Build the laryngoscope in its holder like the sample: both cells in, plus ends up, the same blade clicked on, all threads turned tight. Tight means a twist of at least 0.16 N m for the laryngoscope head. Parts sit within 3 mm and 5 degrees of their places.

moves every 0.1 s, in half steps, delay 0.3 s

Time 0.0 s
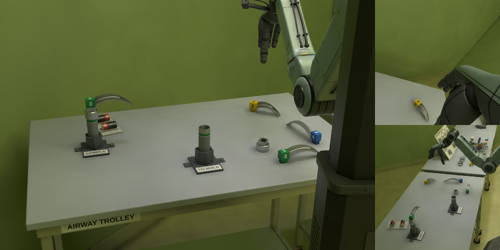C524 R560607631493599509512492599115t519487648i527625649m505626650r484626645e579606530

hold
Rm500498500
Ri497500500m500477498r500488501
Ri495500500m501448482r500451492
Ri494500499m502437455r502431465
Ri495500499m502457451r503444438
Rm502483467r504476447
Rm501496487
Rm500498492r500499493
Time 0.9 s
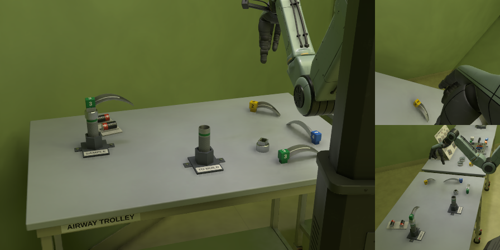C524 R560607631493599509512492599090t519487648i522623649m506570628r483573633e579606530

Rm500499494r500500498
Rr500500499 B500500502
B500500509
B500500519
B500500528
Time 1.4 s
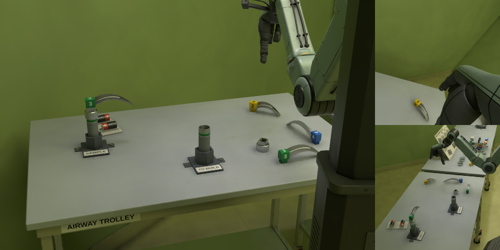C524 R560607631493599509512492599080t520487647i520620650m508552591r487548580e579606530

R496500498 B500500535
B500500543
R498500499 B500500549
B500500555
B500500559
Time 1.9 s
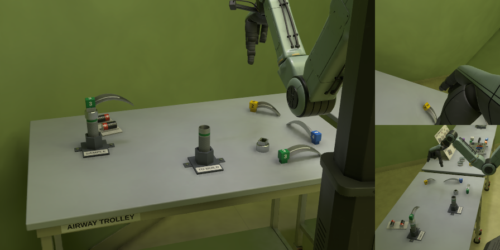C524 R546607628492599508504492600080t520487647i520620650m508552589r487549580e574606529

B500500562
R498500499 B500500563
B500500564
B500500564
B500500562
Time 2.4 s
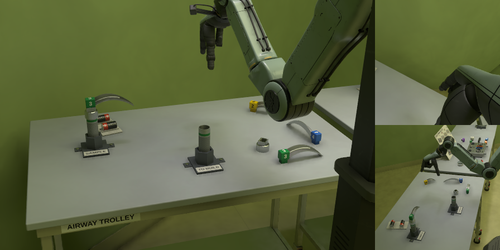C524 R507607613490599506480492598080t520487647i520620650m508552589r487549580e556606522

B500500558
B500500554
B500500548
R501498502 B500500542
B500500535
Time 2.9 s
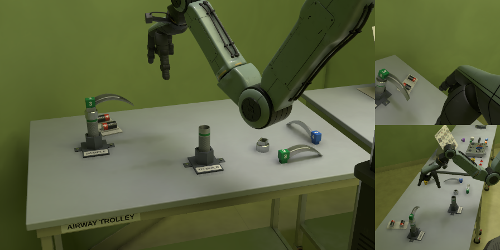C524 R475607591489599504459492591080t520487647i520620650m508552589r487549580e544606514

R501500502 B500500526
B500500518
R504500503 B500500509
B504500502
B516500499
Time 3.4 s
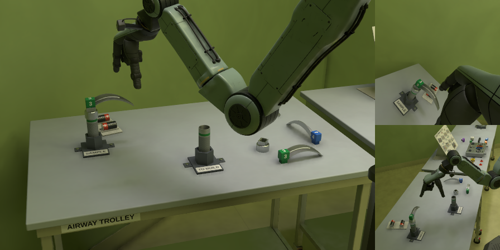C524 R456607572489599502446492584080t520487647i520620650m508552589r487549580e536606506

B530500499
B541500499
B546500500
B545500500
B538500500
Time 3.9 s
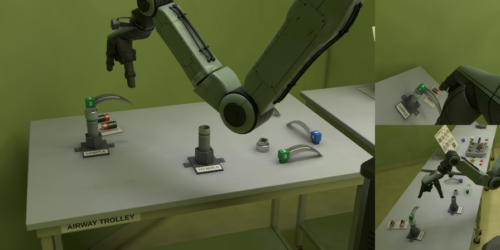C524 R452606575488599503445491583080t520487647i520620650m508552589r487548580e531606511

B526500500
B511500500
hold
hold
hold
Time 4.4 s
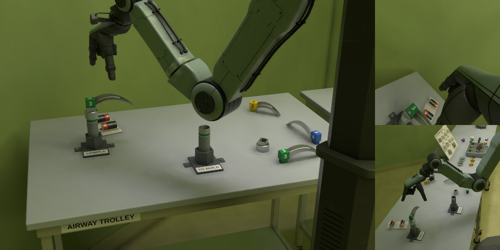C524 R437607593489599502445492583080t520487647i520620650m508552589r487549580e517606528

hold
hold
hold
hold
R505498511499502503500t500501500i500501500
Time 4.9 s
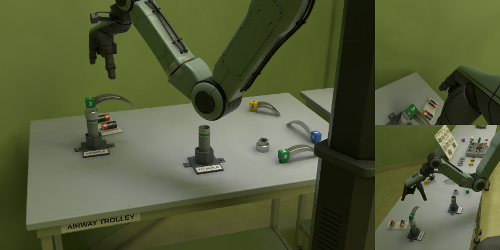C524 R437607593489599502445492583080t520487647i520620650m508552589r487549580e517606528

R506498526t500505501i500497500
R503500539496502502500t500508501i500493500
R500502547495502504500t500509501i500491500
R497502550494502505500t500510500i500491499
R499502554495502504500t500510500i500491500
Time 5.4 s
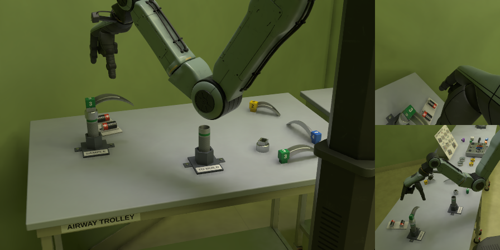C524 R438607596488599502446492584077t520489648i520619650m508552589r487549580e518606529

R501504557496502506500t500510500i500490500
R501508557496504506500t500510500i500490500
R499508558495504504500t500511500i500489500
R498510556495502504500t500511500i500490500
R500510555496502506500t500510500i500489500
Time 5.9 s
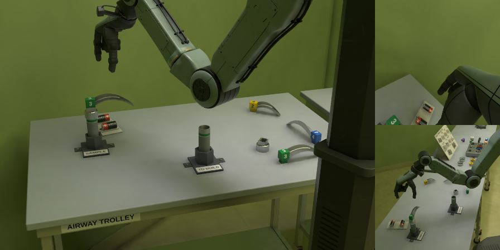C524 R437608610484599497447494585053t520505649i520603650m508552589r487549580e517602538

R502514555496502506500t500510500i500495500
R499516554497502504500t500509500i500495500
R499520554497504504500t501511498i502486497m500501499r500500499
R500522551496504506500t500499500i500499500m500501501r499500500
R499528549496502506500t499499500i499502500
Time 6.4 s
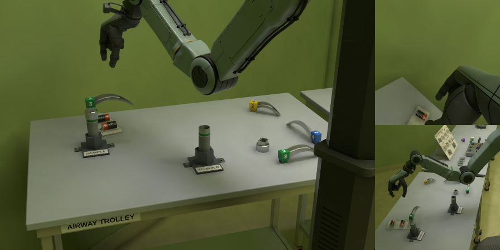C524 R437611625479597492450496586029t520522649i520587650m508552589r487549580e517596547

R498532547495502504500t500507499i500495499m500500501
R498538543495504504500t502526493i504475493m500500496r501500497
R497544535498504505500t500500501i500502500m500500499r501500500
R496548529498502505500t499490503i498513503m500500501
R495544518495502504500t499486503
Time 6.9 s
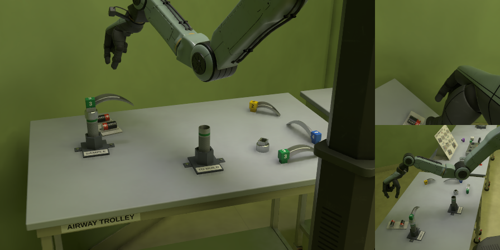C524 R437618639475596488452498587019t520529648i520581649m508553590r486549580e517590555

R496540506497502504500i499505501
R496532502499502503500
R497522499499502503500
R497510499
R500504500
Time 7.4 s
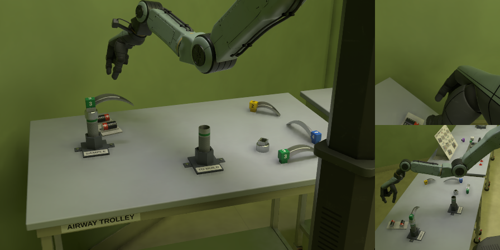C524 R436630646471594485453500588021t519529649i520584650m508553589r487548580e517588559

hold
hold
R500504500
R500518500e500518500
R500534500e500536500
R500546500e500544500
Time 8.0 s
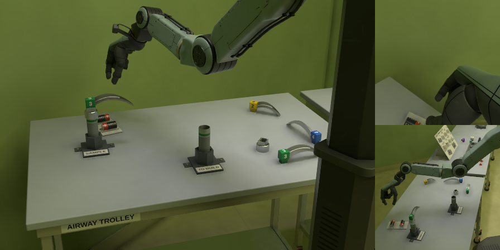C524 R435633646470594485454500589021t520528648i520584650m508553589r487548580e518588559

R500548500e500542500
R500546500e500540500
R500536500e500540500
R500518500e500532500
R500504500
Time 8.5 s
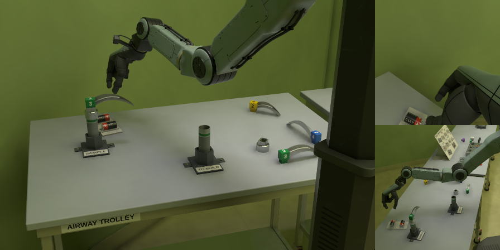C524 R435644646470594485454500589021t520528648i520584650m508553589r487548580e518599559

hold
hold
hold
R499504498
R496512497
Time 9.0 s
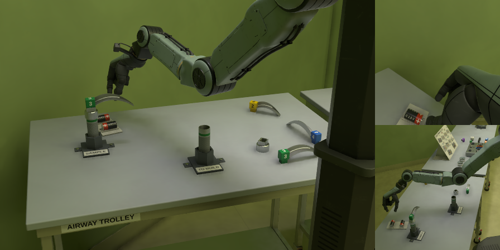C524 R435647646470594485454500589021t520528648i520584650m508553589r487548580e518603559

R493522494
R489534490
R486544489498500501500
R484546490
R484544490
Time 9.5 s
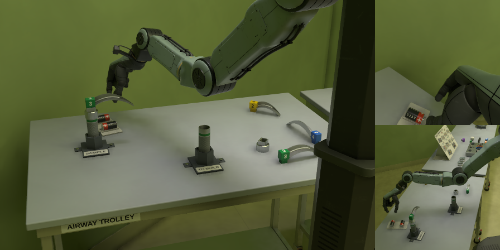C524 R434650646470594485454500589021t520528648i520584650m508553589r487548580e517603558

R487542491
R488536493
R490526494
R494518496t500502500i500498500
R497510499t500505500i500495500
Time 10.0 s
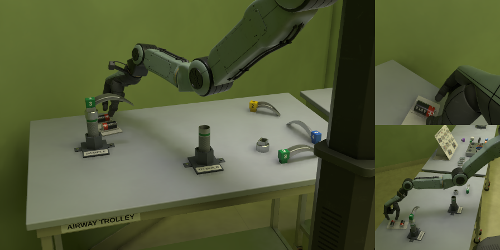C524 R430662643470594484454501589021t520528648i520584650m508553589r487548580e515602557

R500504500
Rt500504500i500495500
Rt500503500i501495500
Rt500503500i501495500
Rt500504500i501495500
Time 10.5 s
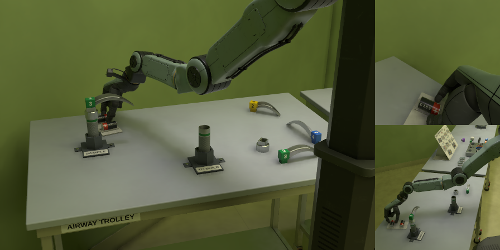C524 R429667642469594484454500589015t520532648i520580650m508553589r487548580e514601558

Rt500504499i500495499
Rt501511497i502488496m500500497r500500497
R499498498t502519494i503481493m500500496r500500496
R501480497t501520494i503480493m500500496
R505458496502500499500t502521494i503479493m500500496r500500497
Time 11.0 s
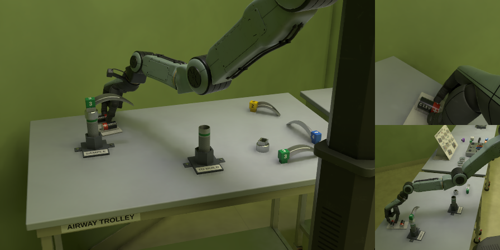C524 R429667642469594484454500589010t520535649i521576650m508553589r487549579e514601558

R514442487504500494500m500500496r500500497
R520434477507500486500m500500496r500500497
R527430469509500482500m500500496r500500497
R534434464511498477500m500500496r500501497
R539438457514498473500
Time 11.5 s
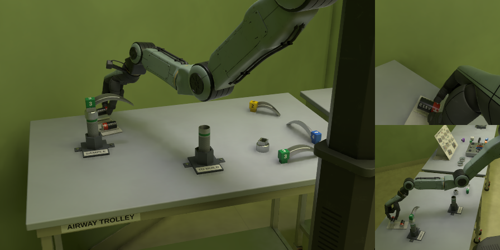C524 R431657640472595486454500589009t519536648i521574650m508553582r487549573e516605555

R548438451515498471500m500501497r500501497
R556440440515498466500
R563440432517500465500
R570444427518500463500m500500499r499502499
R573450425517498461500
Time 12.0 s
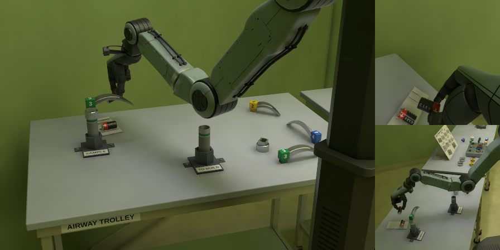C524 R443639629495600499454499589009t519536648i521574650m508554577r487550569e517612545

R576454422517498461500
R578462421519500460500
R579468418519500460500
R580472418519500460500
R582478417519500460500
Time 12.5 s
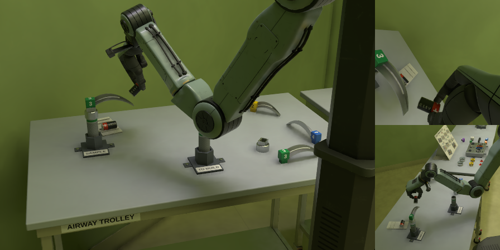C524 R464625608528595517453498588009t519536648i521574650m508554576r486552567e519620531

R585486418519500460500
R587494417519500460500
R585506418519502460500
R585520418519502460500
R574536427519500460500
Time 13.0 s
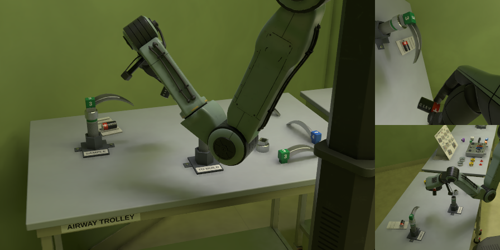C524 R488618586558575533452498588009t519536648i521574650m508554576r486552567e527629514

R558552444518500463500
R538558464516502468500
R518554482512502474500
R506538493506500484500
R501518497
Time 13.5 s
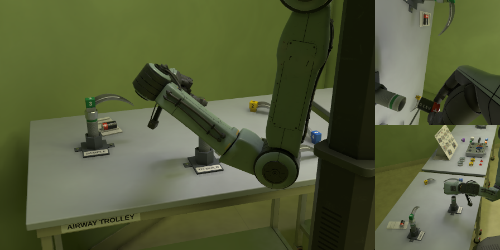C524 R508626567578544544451499587009t520536648i521574650m508554576r486552567e551635498

hold
R500500500500500500500
hold
hold
R501506502
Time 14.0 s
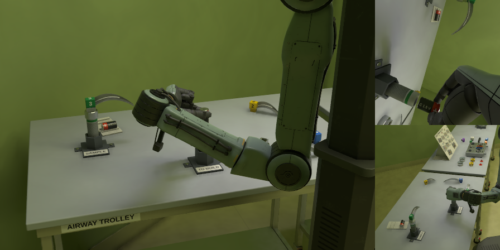C524 R509632566582535546451500587009t520536648i521574650m508554576r486552567e558635496

R502512504502500499500
R502512504
R501512502
R500516500
R500518500
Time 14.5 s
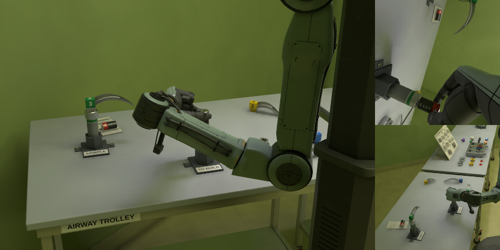C524 R509633566582534546451499587009t520536648i521574650m508554576r486552567e558635496

R500520500
R500520500
R500516500
R500512500t502516495i502485495
Rt501505499i501495499
